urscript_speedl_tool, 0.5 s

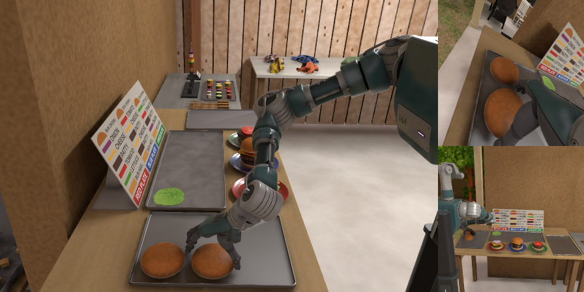R -4 617 646, -1 100 1, -90 -2 43, 96, tips 15 -19 119, 21 113 120, 4 113 122, -12 113 118, -28 110 98. Base. Camera 639, 1 43 90, 100 -2 0

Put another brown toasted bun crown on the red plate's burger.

speedl(in_tool([-0.002, 0.000, 0.006, 0.00, 0.00, 0.00]), a=5)
rq_move(0)
set_thumb([0.000, 0.000, 0.000])
set_index([0.000, 0.000, 0.000])
set_middle([0.000, 0.000, 0.000])
set_ring([0.000, 0.000, 0.000])
set_little([0.000, 0.000, 0.000])
set_base([0.000, 0.000, 0.000])
